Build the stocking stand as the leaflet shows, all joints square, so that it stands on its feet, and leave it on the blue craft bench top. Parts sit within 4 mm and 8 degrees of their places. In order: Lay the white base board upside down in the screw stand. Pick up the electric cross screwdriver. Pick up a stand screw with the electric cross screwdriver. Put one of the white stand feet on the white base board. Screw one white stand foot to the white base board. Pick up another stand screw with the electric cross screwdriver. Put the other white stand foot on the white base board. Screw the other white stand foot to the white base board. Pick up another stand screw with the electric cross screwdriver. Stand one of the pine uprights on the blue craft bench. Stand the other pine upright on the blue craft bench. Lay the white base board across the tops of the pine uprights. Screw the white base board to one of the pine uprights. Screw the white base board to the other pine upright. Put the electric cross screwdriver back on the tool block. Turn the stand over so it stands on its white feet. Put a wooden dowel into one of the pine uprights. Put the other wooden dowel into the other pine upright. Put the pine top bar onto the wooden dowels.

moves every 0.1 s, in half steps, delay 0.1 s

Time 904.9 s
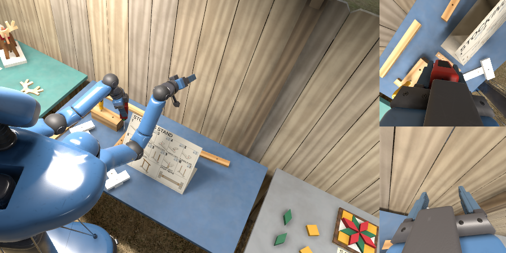C551 R539775549555531577569431478077e480821464 L462823532529596505505504400046e393789473

R455606529463496510500 L461438597518494498500
R448610524461496509500 L451440594516490496500
R448606516461496509500 L442444589513484492500
R449596508465496508500 L435448584511480489500
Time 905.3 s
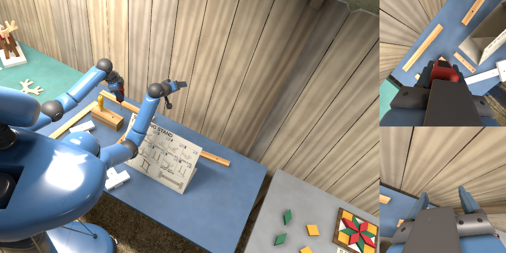C551 R528799554550556566574433500077e473823466 L452811553531593518513515402046e387778481

R460570503472496505500 L425456579507476487500
R476544501482496504500 L416466572503472488500
R488518499 L407478565501470488500
R496504498498500500500 L402486556499470488500
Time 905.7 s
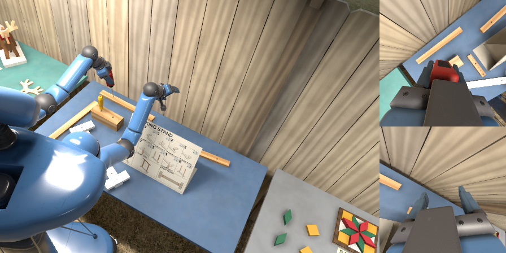C551 R522810555547566559576436512077e470824466 L434804570535590528534515407046e377779487

L397496546497472488500
L392504539497474492500
L389510533496478496500
L388514527494482499500
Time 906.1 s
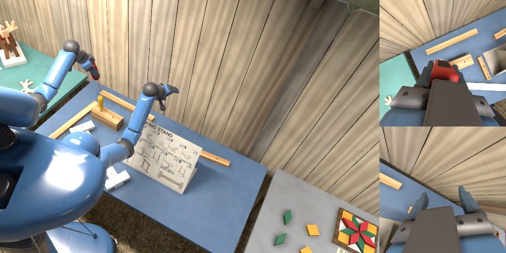C551 R522810555547566558576436512077e469824466 L410805579535588532553510416046e364785492

L387520519494484501500
L387522515496488504500
L391522511495492509500
L400520508495494509500
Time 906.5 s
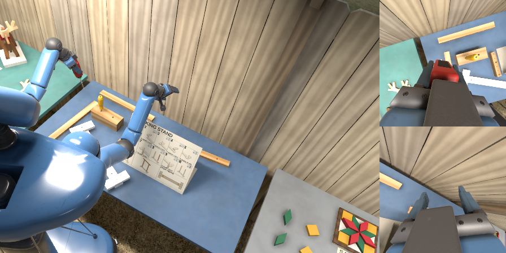C551 R522810555547566558576436512077e469824466 L385810583529590531560508421046e352791494

L426516505497496506500
L454510501497498506500
L480502500
hold
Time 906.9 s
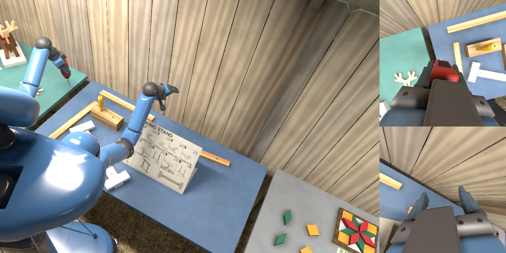C551 R522810555547566558576436512077e469824466 L373813584525592530561509422046e347792494

hold
hold
hold
hold
R485500506498496500500
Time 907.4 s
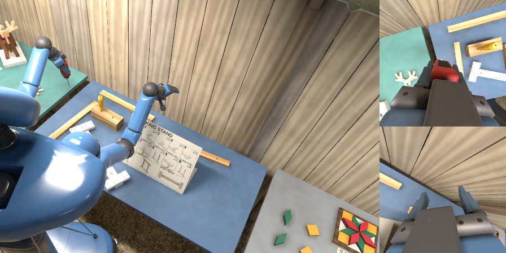C551 R522810555547566558576436512077e469824466 L374813584524592530561509422046e347791494

R466502518496490500500
R437504533494480503500 L500496498
R411506545490472503500
R393508547488468503500
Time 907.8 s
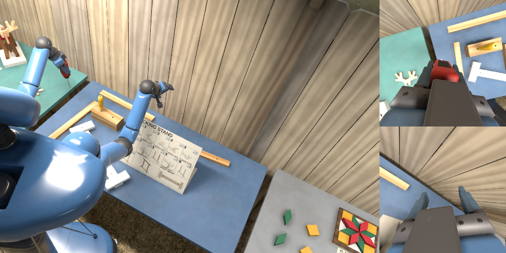C551 R509811562538570561574438525077e466822470 L374813584524592530561509422046e347791494

R387506545488466503500
R384504540488466503500
R383504536488466503500
R381504530490466503500
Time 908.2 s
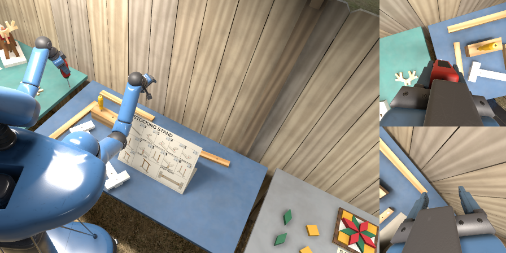C551 R484813571520576561566443549077e457819475 L374813584524592530561509422046e347791494

R380504524490464503500
R379502518490464503500
R379500514490464503500
R376500506490464501500
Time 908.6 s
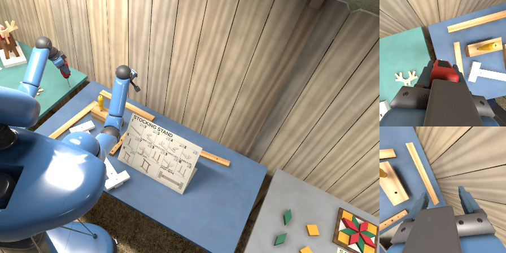C551 R457814576502581558551449569077e449815479 L374813584524592530561509422046e347791494

R377500502490464501500
R383498496490464503500
R392498492492468503500
R421498493494476501500
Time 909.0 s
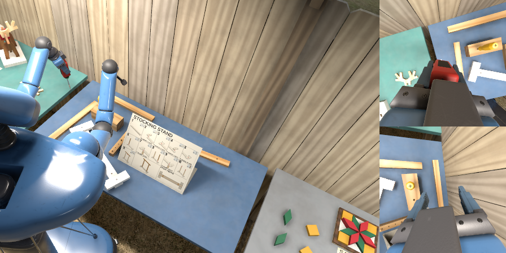C551 R431814576487585551531455584077e440812482 L374813584524592530561509422046e347791494

R451498494496484500500
R479498494
R496498496
hold
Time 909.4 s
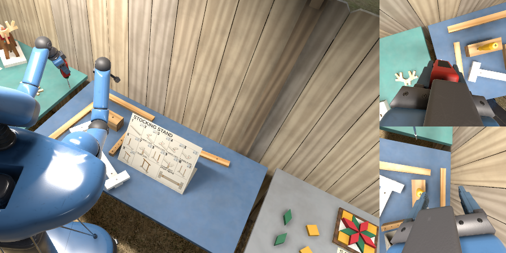C551 R424814575483586548525456586077e437811483 L374813584525592530561509422046e347791494

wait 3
B501500500
B505500500
B510499500
B515499500
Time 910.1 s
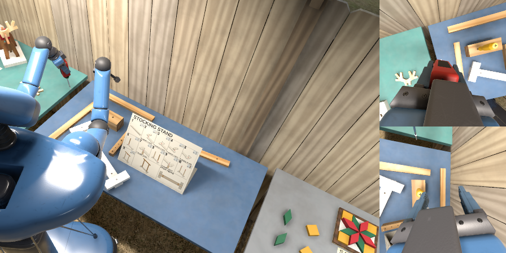C551 R424813576483586549525456586077e437811485 L374812585525592530561509422046e347792496

B518499500
B522499500
B524498500
B526498501
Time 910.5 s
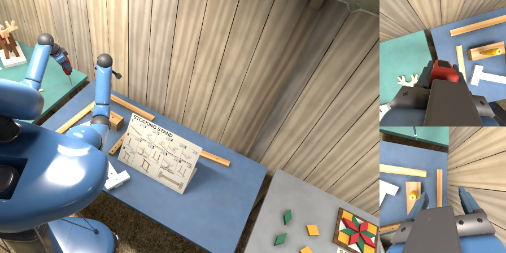C551 R425814585483586548525456586077e438811494 L375813594524592530561509422046e348792506

B527498501
B527498500
B525499500
B523499500
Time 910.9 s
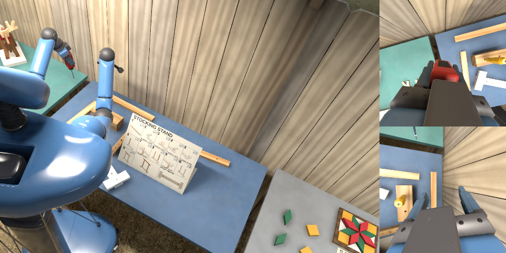C551 R426814597483586548525456586077e439811506 L376813606524592530562509422046e349791517

B521499500
B517499500
B513499500
B508499500
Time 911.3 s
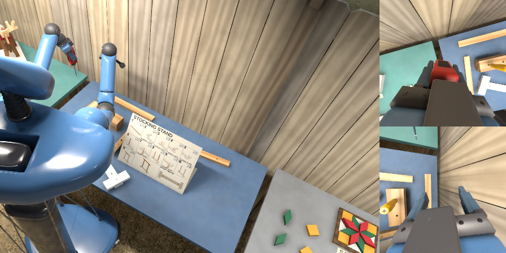C551 R427814606483586548525456587077e440811514 L376813615524592530562509422046e350791525

hold
hold
hold
hold
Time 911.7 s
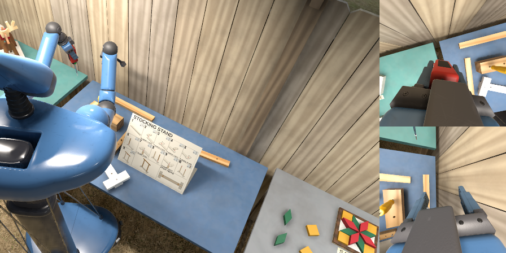C551 R427814607483586548525456586077e440811514 L377813616524592530562509422046e350791526

hold
hold
hold
hold
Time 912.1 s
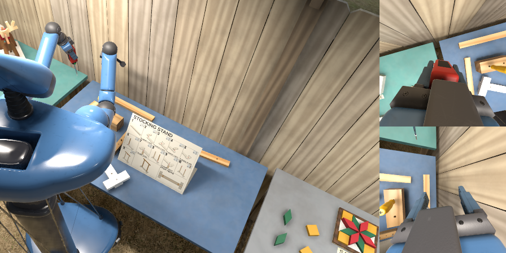C551 R427814607483586548525456586077e440811514 L377813616524592530562509422046e350792526

hold
R508512497498502498489
R520530498492504499500
R538558498486508498500
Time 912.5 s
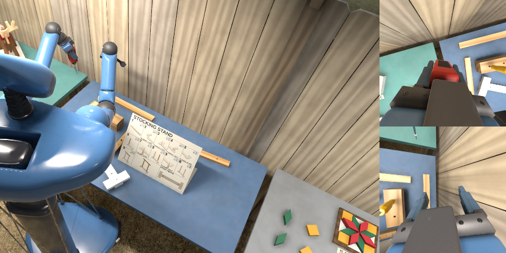C551 R428816607484587547525457587077e441811514 L377813615524592530562509422046e350791526

R552580496479512496500
R559596489477514495500
R560598481477514495500
R561598473475514495500
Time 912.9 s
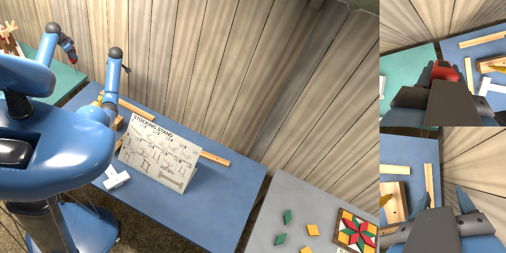C551 R440834605490594534532471590066e445814513 L377813616524592530562509422046e350792526

R561596469475512495500
R560596463475512495500
R557594457475512493500
R553588454475512495500
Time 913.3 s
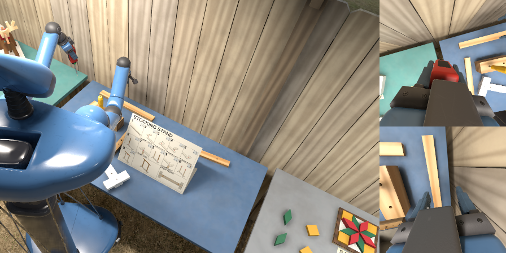C551 R453856598496599516540487591066e450816511 L377813616524592530562509422046e350792526

R547578454477510497500
R534558464483506496500
R519534476492504497500
R509514487
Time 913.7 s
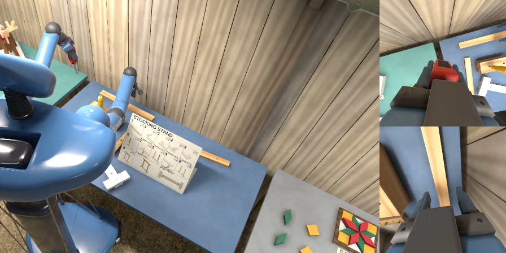C551 R462872590500600501545499589066e453817509 L377813616524592530562509422046e350791526

hold
R500498500500500500500
hold
hold
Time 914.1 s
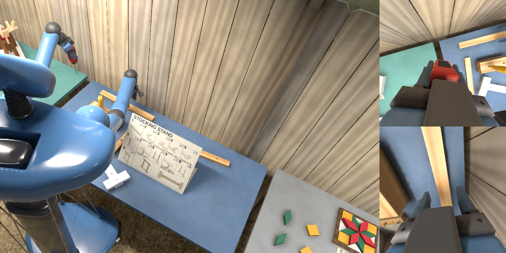C551 R463873589500600501546500589066e453818509 L377813616524592530562509422046e350791526

R500508498
R500520498
R502536498498500500500
R502544500
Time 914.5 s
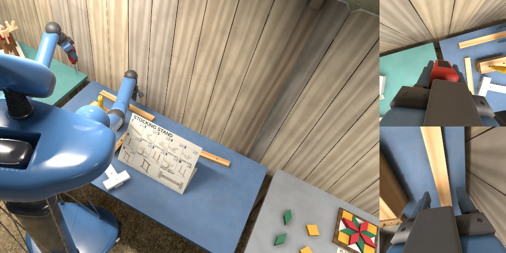C551 R463876589500600500546500589066e453817509 L377813616524592530562509422046e350791526

R502542502
R500536500
R500524498
R500512498
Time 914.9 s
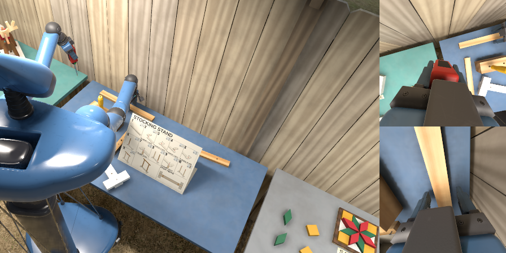C551 R463886589500600499546501589066e453816510 L377813616524592530562509422046e350792526

R500504500
hold
hold
R500498500500500500460
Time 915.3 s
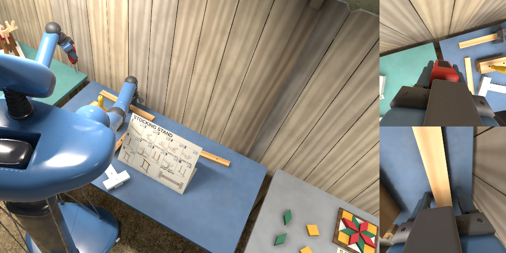C551 R463887589500600500546500589066e453815511 L377813616524592530562509422046e350791526

R500498498500500500460
R500498498500500500460
R500498498
R500498500500500500460
R500498500500500500460
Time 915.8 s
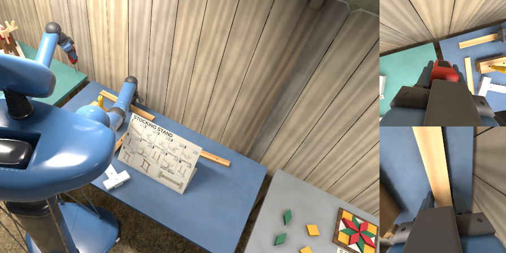C551 R463887589500600499546501589038e453815511 L377813616524592530562509422046e350791526

R500498500502500500490
R500498498502500500490
R500498498500500500490
hold
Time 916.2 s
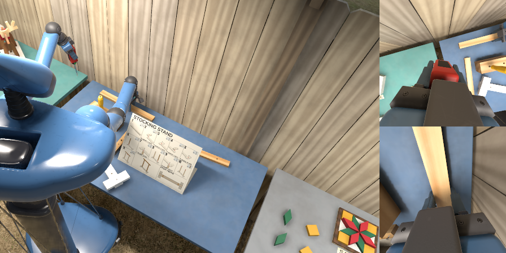C551 R463887589500600500546500589038e453816510 L377813616524592530562509422046e350791526

hold
hold
hold
R500488500
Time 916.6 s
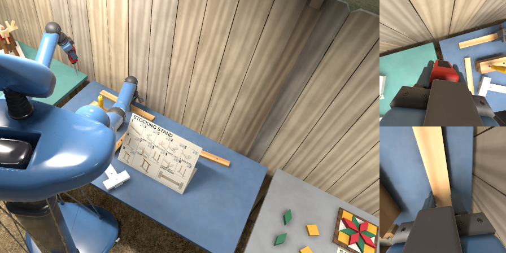C551 R463887589500600500546500589038e453816511 L377813616524592530562509422046e350791526

R500476500
R500456500
R500438500502498496500
R499424506502490484500
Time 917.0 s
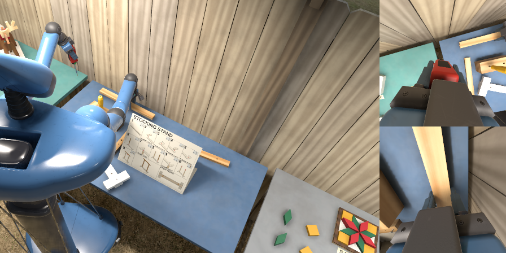C551 R463878589501600500546499589038e453817510 L377813616524592530562509422046e350791526

R500416514505482471500
R499400522507476457500
R497386523508474447500
R492370519509476443500
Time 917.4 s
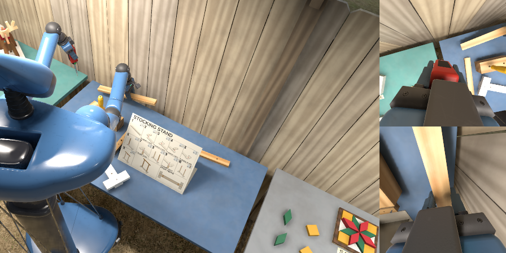C551 R463857594531595508527483595038e444816511 L377813616524592530562509422046e350791526

R491362511510482443500
R490358499510488447500
R489354489512494450500
R489356475513500452500
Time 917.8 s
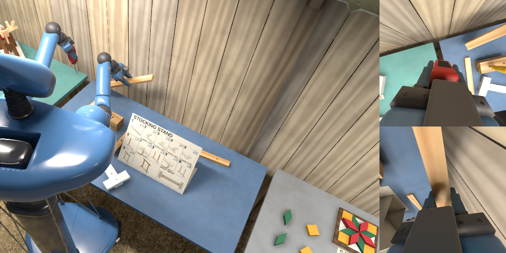C551 R461826594565574519508469595038e433815511 L377813616524592530562509422046e350791526

R488360463511504456500
R489364453512508460500
R491366443512512462500
R496370430510518465500
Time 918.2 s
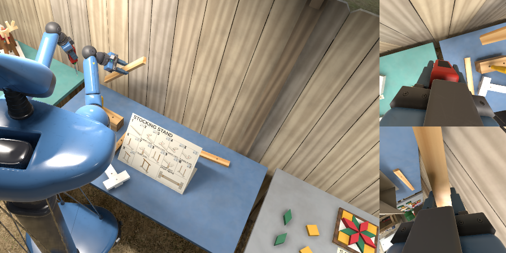C551 R458796584585549520502459591038e425814510 L377813616524592530562509422046e350791526

R497376422510522467500
R500382411511526471500
R505388403511528473500
R510394396511532473500
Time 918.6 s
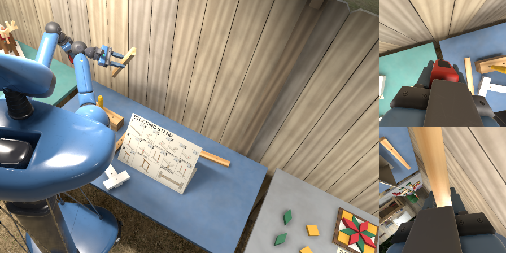C551 R458770565596528507508451587038e419812509 L377813616524592530562509422046e350791526

R516398391509536475500
R523402387507542475500
R529406388503546473500
R540404393499550472500
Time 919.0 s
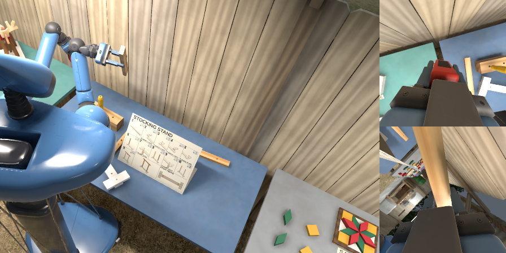C551 R463749541597509478523444580038e420810511 L377813616524592530562509422046e350791526

R553402401495552470500
R572400423486552467500
R587400448478548468500
R602408476473540471500
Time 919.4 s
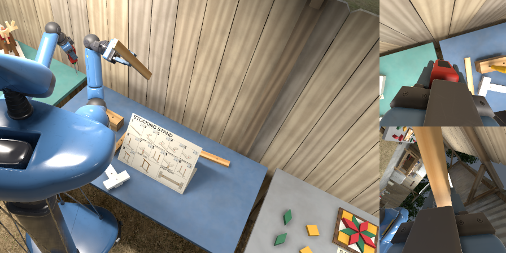C551 R477728524581485444540444573038e434806517 L376813616525592530562509422046e350792526

R610418497469530473500
R618432511467522480500
R623444516468514484500
R627456518470508487500
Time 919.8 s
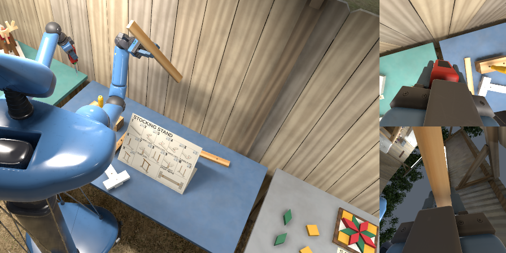C551 R503713525565458436546454576038e457803518 L377813616524592530562509422046e350792526

R631468519471504493500
R635478517473500497500
R636488513476496499500
R638498506478494503500
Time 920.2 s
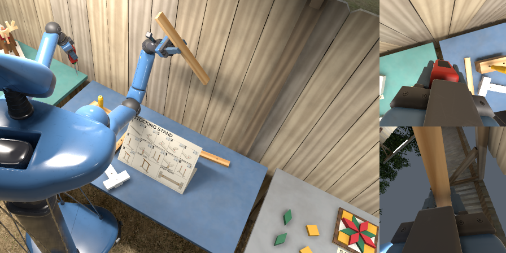C551 R532708529562444445546469583038e476801513 L377813616524592530562509422046e350792526

R639504500478494504500
R638512494481492506500
R636520490485490510500
R635528482487488512500
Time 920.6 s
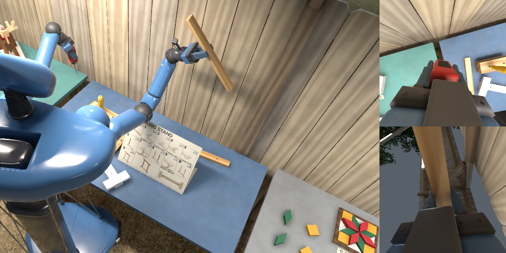C551 R563710528567440456543483589038e491800506 L377813616524592530562509422046e350792526

R632534477489488511500
R629540469493488513500
R627544463496486515500
R624550458498486516500
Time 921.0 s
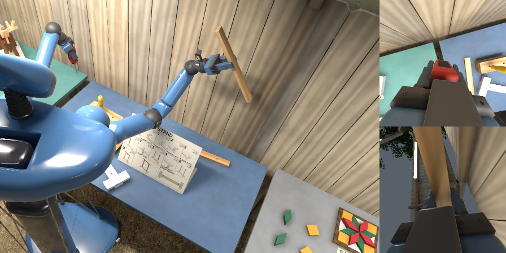C551 R592718522575444466537492593038e502799496 L377813616524592530562509422046e350792526

R620556454500486516500
R615560447502486516500
R608566441506486517500
R603570436510486519500
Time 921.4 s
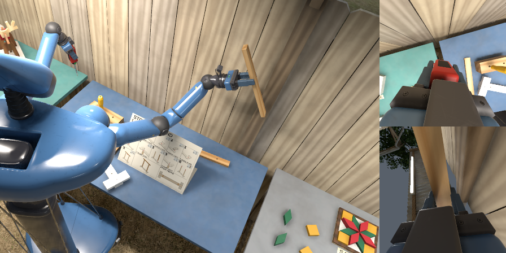C551 R617732510584454473528495596038e512799486 L377813616524592530562509422046e350792526

R599572432512486519500
R592576427514486518500
R584580424516486518500
R575580421520486518500
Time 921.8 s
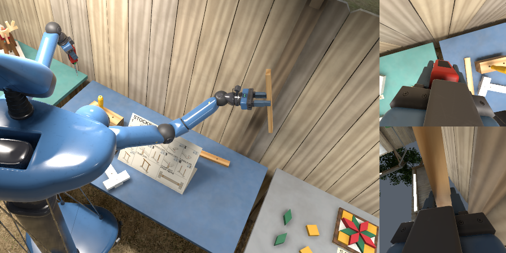C551 R638748494592468478520489597038e518799474 L377813616524592530562509422046e350792526

R566576426520488516500
R546556444516492512500
R526534465511496507500
R510514483506498503500
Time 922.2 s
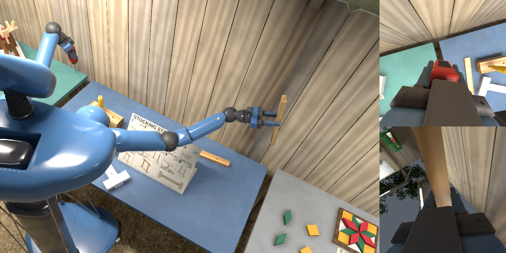C551 R649761482596479480515479597038e522800466 L377813615524592530562509422046e350791526

hold
hold
hold
hold
